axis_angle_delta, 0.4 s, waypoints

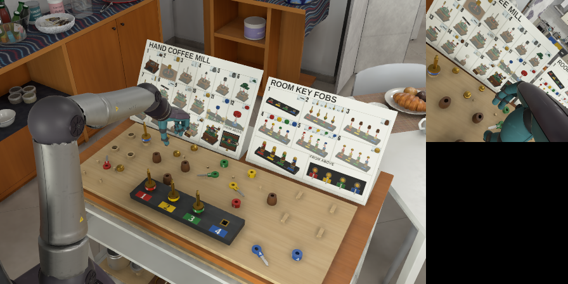R 559 218 991, 0 0 -100, 98 20 0, 47, tips 15 16 124, 24 78 125, 7 78 126, -10 40 66, -21 39 59. Base. Camera -104 -610 1783, 56 55 -61, 69 -72 -1

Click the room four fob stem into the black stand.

position: 3.2 15.6 -2.8; rotation: 0.42 -0.46 0.78 0.5; gripper: 4.7; thumb: 0.0 0.0 0.0; index: 0.0 0.0 0.0; middle: 0.0 0.0 0.0; ring: 0.0 0.0 0.0; little: 0.0 0.0 0.0
base: 0.0 0.0 0.0
